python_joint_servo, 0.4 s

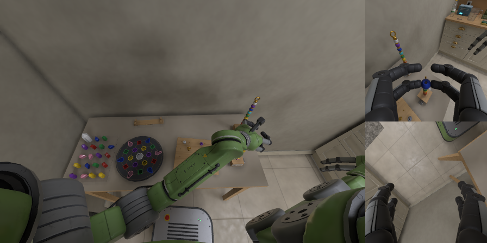R joints 63 5 80 23 128 137 6, 300 -634 219, 0 0 -100, 51 86 0, 126, tips 18 -74 147, 18 74 147, -18 74 147, -18 -74 147. L joints -55 -27 80 63 16 -69 112, 420 -278 313, 51 -67 -53, -80 -61 0, 15, tips 18 16 131, 18 -15 130, -18 -16 131, -18 16 130. Torso joints 775. Base. Camera 104 1 812, 58 4 -81, 6 -100 0
right.servo_j([1.104, 0.082, 1.398, 0.400, 2.232, 2.398, 0.097])
right.gripper.move(0.126)
right.move_thumb(0.018, -0.074, 0.147)
right.move_index(0.018, 0.074, 0.147)
right.move_middle(-0.018, 0.074, 0.147)
right.move_ring(-0.018, -0.074, 0.147)
left.servo_j([-0.967, -0.464, 1.402, 1.106, 0.286, -1.212, 1.952])
left.gripper.move(0.015)
left.move_thumb(0.018, 0.016, 0.131)
left.move_index(0.018, -0.015, 0.130)
left.move_middle(-0.018, -0.016, 0.131)
left.move_ring(-0.018, 0.016, 0.130)
torso.move(0.775)
base.move(0.000, 0.000, 0.000)

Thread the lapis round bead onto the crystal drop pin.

right.servo_j([1.104, 0.080, 1.400, 0.400, 2.231, 2.399, 0.097])
left.servo_j([-0.964, -0.375, 1.368, 1.034, 0.282, -1.191, 1.942])
left.move_thumb(0.018, 0.016, 0.130)
left.move_index(0.018, -0.016, 0.130)
left.move_middle(-0.018, -0.009, 0.128)
left.move_ring(-0.018, 0.010, 0.128)
